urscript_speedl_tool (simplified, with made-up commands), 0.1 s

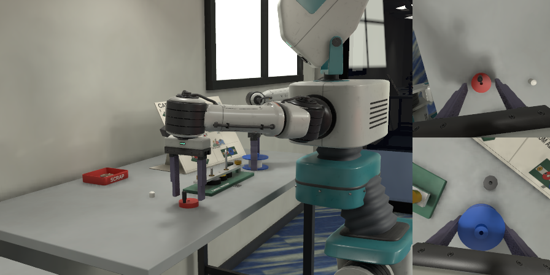R 187 382 1753, 0 100 0, 19 0 98, 101. L -58 360 1269, 0 100 0, -86 0 52, 76. Base. Camera 394, 0 15 99, 100 2 0

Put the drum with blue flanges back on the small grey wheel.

right: speedl(in_tool([0.000, 0.001, -0.089, 0.00, 0.00, -0.17]), a=5)
right: rq_move(73)
left: speedl(in_tool([0.000, 0.000, 0.000, 0.00, 0.00, 0.00]), a=5)
left: rq_move(104)
set_base([0.000, 0.000, 0.00])
